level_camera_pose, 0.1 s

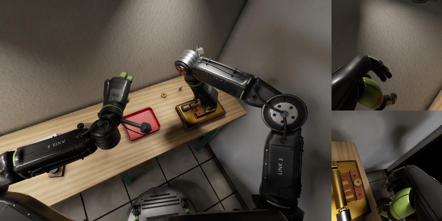R 212 601 374, -1 100 1, 92 1 -38, 33, tips 15 23 125, 24 71 125, 6 71 125, -10 40 66, -22 39 60. L -84 522 371, 1 76 65, -8 65 -76, 33, tips 15 -23 125, 23 -70 125, 6 -71 125, -10 -40 66, -22 -39 60. Base. Camera 799, 9 87 48, 99 -10 0
R553650343499600501592501462033t500500500i500500500m500500500r500500500l500500500 L479631343501576565492565424033t500500500i500500500m500500500r500500500l500500500 B500500500

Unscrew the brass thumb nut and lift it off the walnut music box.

Rt500500499r500500499l501500500 L479630343 B517461499
